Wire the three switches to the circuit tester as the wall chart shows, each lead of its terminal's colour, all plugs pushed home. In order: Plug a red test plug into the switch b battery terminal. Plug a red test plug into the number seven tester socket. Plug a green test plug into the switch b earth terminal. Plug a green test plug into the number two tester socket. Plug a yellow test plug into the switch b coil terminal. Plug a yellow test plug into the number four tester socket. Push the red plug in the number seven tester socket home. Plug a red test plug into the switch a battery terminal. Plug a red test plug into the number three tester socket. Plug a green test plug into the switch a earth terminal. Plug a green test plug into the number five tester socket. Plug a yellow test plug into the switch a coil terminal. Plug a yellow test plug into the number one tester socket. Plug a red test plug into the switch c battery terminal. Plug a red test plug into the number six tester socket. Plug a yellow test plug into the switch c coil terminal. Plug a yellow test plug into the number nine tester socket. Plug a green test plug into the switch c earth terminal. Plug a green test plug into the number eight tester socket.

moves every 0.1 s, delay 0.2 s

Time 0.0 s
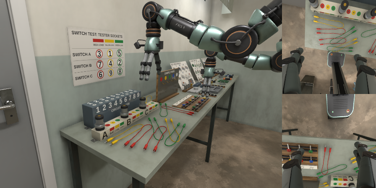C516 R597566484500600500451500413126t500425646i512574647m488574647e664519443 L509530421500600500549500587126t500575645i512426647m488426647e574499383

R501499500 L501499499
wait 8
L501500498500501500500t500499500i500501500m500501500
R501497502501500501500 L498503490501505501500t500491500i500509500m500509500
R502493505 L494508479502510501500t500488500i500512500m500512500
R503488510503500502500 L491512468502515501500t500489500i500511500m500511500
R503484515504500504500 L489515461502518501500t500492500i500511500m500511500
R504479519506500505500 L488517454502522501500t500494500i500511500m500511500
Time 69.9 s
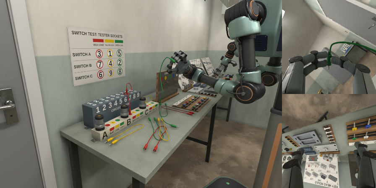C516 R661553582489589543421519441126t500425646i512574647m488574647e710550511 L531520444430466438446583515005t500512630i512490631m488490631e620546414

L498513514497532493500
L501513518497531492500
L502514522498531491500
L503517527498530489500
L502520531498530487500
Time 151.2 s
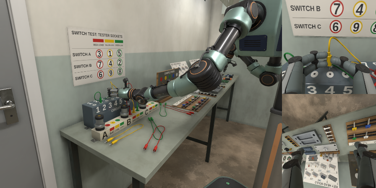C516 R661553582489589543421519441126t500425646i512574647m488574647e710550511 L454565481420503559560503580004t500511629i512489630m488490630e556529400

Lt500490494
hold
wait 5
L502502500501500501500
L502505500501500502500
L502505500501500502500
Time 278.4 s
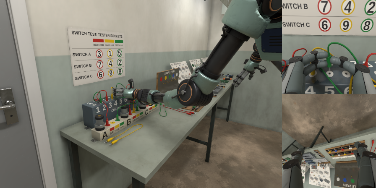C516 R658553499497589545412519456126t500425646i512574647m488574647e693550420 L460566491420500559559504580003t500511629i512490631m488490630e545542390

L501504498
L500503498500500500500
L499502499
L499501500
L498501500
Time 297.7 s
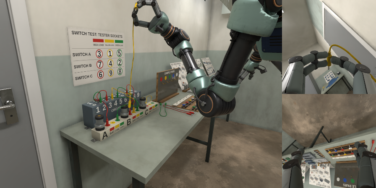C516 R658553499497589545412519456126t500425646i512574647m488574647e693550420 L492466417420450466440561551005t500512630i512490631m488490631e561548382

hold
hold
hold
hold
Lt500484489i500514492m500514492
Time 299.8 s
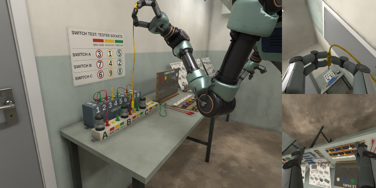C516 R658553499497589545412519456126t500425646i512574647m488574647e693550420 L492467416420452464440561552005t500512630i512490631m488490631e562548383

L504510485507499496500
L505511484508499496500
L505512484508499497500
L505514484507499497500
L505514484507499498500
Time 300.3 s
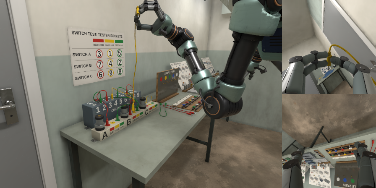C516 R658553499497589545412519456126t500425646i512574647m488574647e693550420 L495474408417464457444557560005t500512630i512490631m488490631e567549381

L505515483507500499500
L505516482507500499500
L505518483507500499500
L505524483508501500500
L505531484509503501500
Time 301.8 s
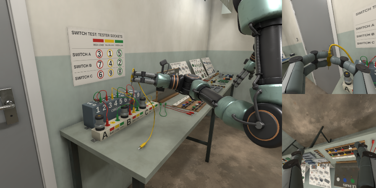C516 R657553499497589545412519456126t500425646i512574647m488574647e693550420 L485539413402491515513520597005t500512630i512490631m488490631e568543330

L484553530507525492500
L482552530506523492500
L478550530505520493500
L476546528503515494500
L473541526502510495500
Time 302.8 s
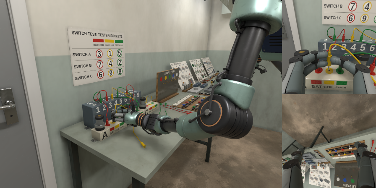C516 R657553499497589545412519456126t500425646i512574647m488574647e693550420 L463583441419501558558503581005t500512630i512490631m488490631e547545346

L495503503
hold
L501499499500500499500
hold
hold
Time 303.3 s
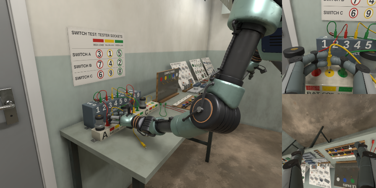C516 R657553499497589545412519456126t500425646i512574647m488574647e693550420 L460586443419502558558502581005t500512630i512490631m488490631e546546350

hold
hold
L501498500
L501497501
hold
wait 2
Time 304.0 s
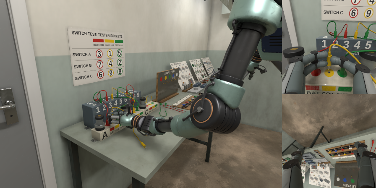C516 R657553499497589545412519456126t500425646i512574647m488574647e693550420 L460585443419502558558502581005t500512630i512490631m488490631e546546350

L501503500500500502500
L501506500
L501506500
L501505499
L500504500
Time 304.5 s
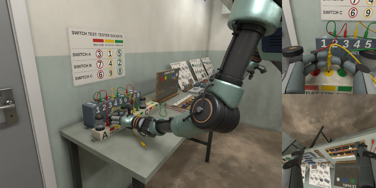C516 R658553499497589545412519456126t500425646i512574647m488574647e693550420 L461587444419500558558503581005t500512630i512490631m488490631e546546353

L500503500
L499502500
L498502500
L498503501
L497503501
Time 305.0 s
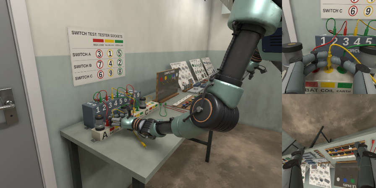C516 R658553499497589545412519456126t500425646i512574647m488574647e693550420 L461589444419500558558503581005t500512630i512490631m488490631e546546354

L498504501
L498505500
L498506500
L499507500
hold
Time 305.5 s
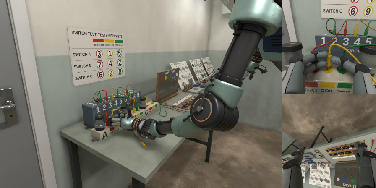C516 R658553499497589545412519456126t500425646i512574647m488574647e693550420 L461589444419500558558503581005t500512630i512490631m488490631e546546355

hold
L498504501500500500500
hold
hold
hold
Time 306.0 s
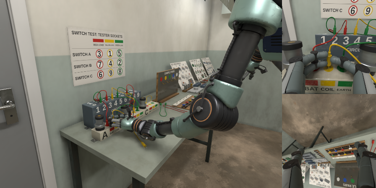C516 R658553499497589545412519456126t500425646i512574647m488574647e693550420 L461590443419500558558503581005t500512630i512490632m488490632e546547355

L498508501
L498513501
L498514501
L498516501
L497518501
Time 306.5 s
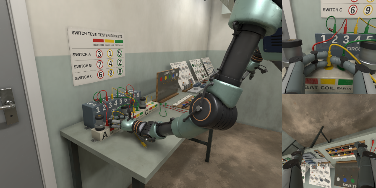C516 R658552498497589545412519456126t500425646i512574647m488574647e693550420 L461591443419498558558503581004t500511630i512490632m488490632e546547357

L497519501
L498520501
L499519500
L498517501
L497516501
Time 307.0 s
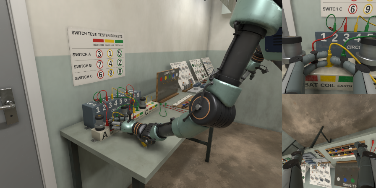C516 R659553498497589545412519456126t500425646i512574647m488574647e693550420 L461593443419498558558504581005t500511630i512489632m488489632e546547360

L497510501
L498504501
L498500501
L498498501t500484489i500515491m500516491
hold
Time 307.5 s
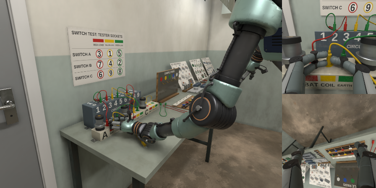C516 R658553499497589545412519456126t500425646i512574647m488574647e693550420 L461593443419501558558504581005t500511630i512489632m488490632e547547357

hold
hold
Lt500488492i500510493m500511493
Lt500497497i500502497m500502497
Lt500504499i500496498m500496498
Lt500505500i500495499m500495499
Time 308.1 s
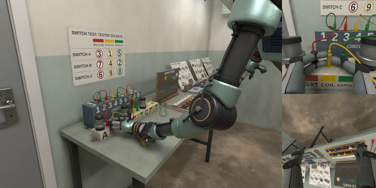C516 R658553499497589545412519456126t500425646i512574647m488574647e693550420 L461593443419501558558504581005t500512630i512489631m488489632e547547357

Lt500506501m500495499
Lm500495500
Lt500505501
L499499500m500496501
L502500497m500496501
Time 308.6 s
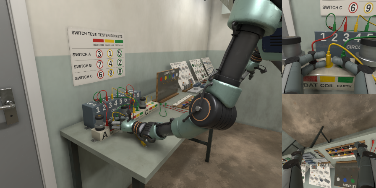C516 R658553499497589545412519456126t500425646i512574647m488574647e693550420 L461593444419500558558503581014t500516629i512485631m488486629e547547357

L508500493m500497502
L516499488t500501501
L524497483t500499501
L531492479t500498500m500501500
L535487475500501500500t500498500m500502500
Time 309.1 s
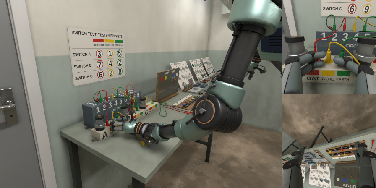C516 R657553499497589545412519456126t500425646i512574647m488574647e693550420 L467592439419501558558503581018t500519630i512485631m488482631e550547350

L538483472499506498500m500502499
L537482472498511496500m500502499
L530490477496519492500i500501500
L519500485493524489500m500501500
L511507492491526486500
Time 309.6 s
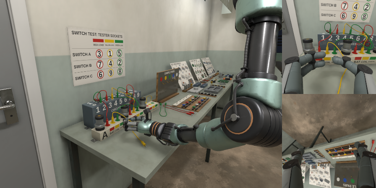C516 R658553499497589545412519456126t500425646i512574647m488574647e693550420 L486586425433511573574501568015t500517630i512485631m488485630e555538324

L507509496489524485500
L505508498487520485500
L503507499486515487500
L503506500485513487500
L504505500481513486500
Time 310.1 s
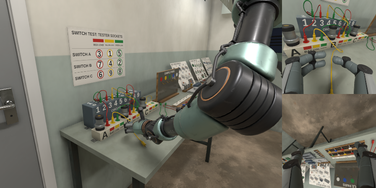C516 R657553499497589545412519456126t500425646i512574647m488574647e693550420 L490591424466539586591492540014t500517630i512485631m488485631e532520314

L505504499477512486500
L505502498475509487500
L506500496475506489500
L508497494473503490500
L509495490471500492500
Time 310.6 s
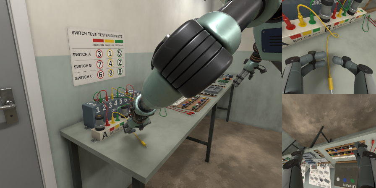C516 R657553499497589545412519456126t500425646i512574647m488574647e693550420 L493594423494576565594483528014t500517630i512485631m488485631e514507320

L510492487470498495500
L511490485471497497500
L511491484474497499500
L510496485479497499500
L509504488483497499500
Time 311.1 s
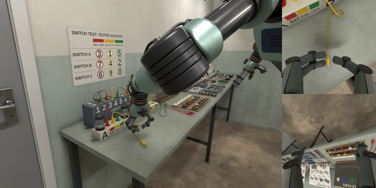C516 R657553499497589545412519456126t500425646i512574647m488574647e693550420 L497591415500598519592493538014t500517630i512485631m488485631e513513328

L508512490487498499500
L506515494492499500500
L503513498
hold
L501501500
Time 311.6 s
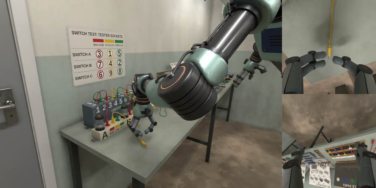C516 R657553499497589545412519456126t500425646i512574647m488574647e693550420 L500597411500600500591500542014t500517630i512485631m488485631e522527335

hold
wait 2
L501508499500499500500
L500517500
L501521500
L501518499
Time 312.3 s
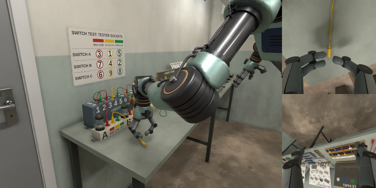C516 R657553499497589545412519456126t500425646i512574647m488574647e693550420 L500600411500600500590500543014t500517630i512485631m488485631e525530337

L501512499
L501508500
L500504500
L500502499
hold
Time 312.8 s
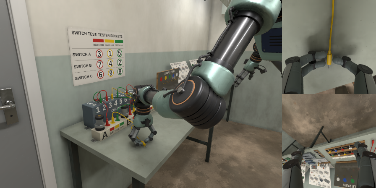C516 R657553499497589545412519456126t500425646i512574647m488574647e693550420 L500608411500600500590500543014t500517630i512485631m488485631e529534339

hold
hold
L501499500
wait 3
Lt500495500i500505500m500505500
hold
Lt500495500i500505500m500505500
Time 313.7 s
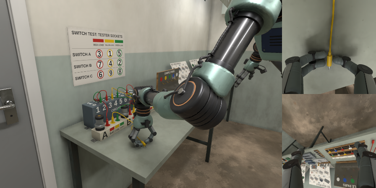C516 R657553499497589545412519456126t500425646i512574647m488574647e693550420 L500608411500600500590500543014t500516630i512486631m488485631e529534339

Lt500500499i500501500m500501500
Lt500499498i500501499m500501499
Lt500497497i500503498m500503498
Lt500495497
Li500504498m500503498
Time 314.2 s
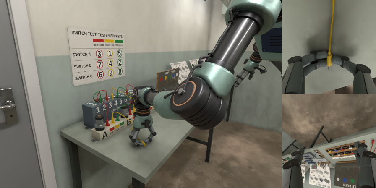C516 R657553499497589545412519456126t500425646i512574647m488574647e693550420 L500608411500600500590500543007t500514630i512489631m488489631e529534339

Lt500495498m500504498
hold
L501498500i500505498
L501496500
L501493500
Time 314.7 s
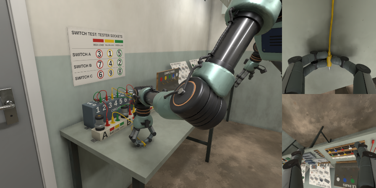C516 R657553499497589545412519456126t500425646i512574647m488574647e693550420 L500608411500600500590500543006t500512629i512489630m488489630e529534339

L501491499
L500488499
L500485499
L501487499
L501492499
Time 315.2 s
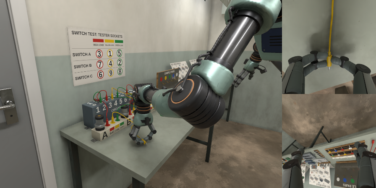C516 R657553499497589545412519456126t500425646i512574647m488574647e693550420 L500604411500600500590500543006t500512629i512490631m488489630e526532337

hold
hold
hold
L500488502501502501500t500492496i500508496m500507497
L498475505502505503500t500487492i500512493m500511494
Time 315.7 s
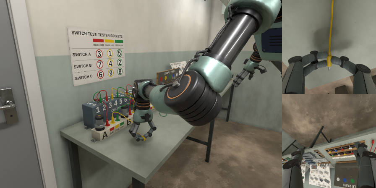C516 R657553499497589545412519456126t500425646i512574647m488574647e693550420 L500601411500600500590500543006t500512629i512490631m488489630e525531337

L494467509502511507500t500486491i500513492m500512493
L492463515503517510500t500486491m500512493
L489459521505521513500t500486491i500513492
L486458523505523515500
L484457526506526516500
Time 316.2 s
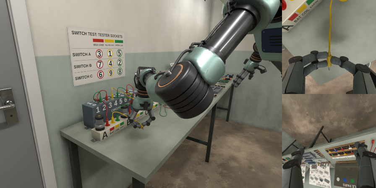C516 R657553499497589545412519456126t500425646i512574647m488574647e693550420 L495582419484598509598514517004t500511629i512490630m488490630e518524336

L483459527506526516500
L481461529507525516500
L479463532509525516500
L475466536511524516500
L471472538513523514500
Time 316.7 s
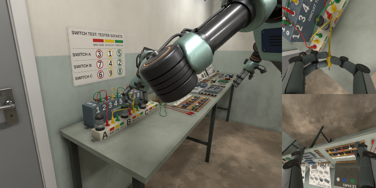C516 R657553499497589545412519456126t500425646i512574647m488574647e693550420 L484561436466588534587543476004t500511629i512490630m488490630e509514337

L467480539518521510500
L464486538524518505500
L466492529528512500500
L469494520530506496500
L473494509531499494500
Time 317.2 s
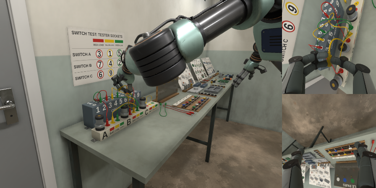C516 R657553499497589545412519456126t500425646i512574647m488574647e693550420 L467553456474563573573563473004t500511629i512490630m488490630e505508338

L478494501530493494500
L482494496529488495500
L485495494528485496500
L489496494523487496500
L492497494518489496500
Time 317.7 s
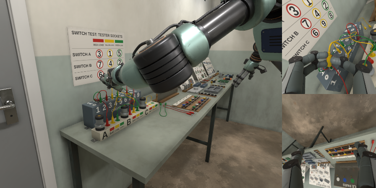C516 R657553499497589545412519456126t500425646i512574647m488574647e693550420 L456549457466525591580559513004t500511629i512490630m488490630e510514335

L493497494516490497500
L492497493518488496500t500487492i500514491
L490497491521485493500
L489497490520482490500
L489498491516481488500
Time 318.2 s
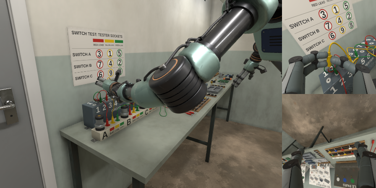C516 R657553499497589545412519456126t500425646i512574647m488574647e693550420 L450548453444497583577537552004t500511629i512490630m488490630e519525337

L487502494513481485500
L483511497512480482500
L479520502509484485500
L479528508504491492500
L483529511501497497500
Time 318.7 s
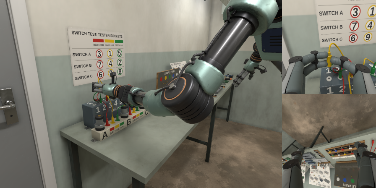C516 R657553499497589545412519456126t500425646i512574647m488574647e693550420 L441552451421500562562506578004t500511629i512490630m488490630e526535348

L489525509
L494517504
L498512501
L500507500
L501503500
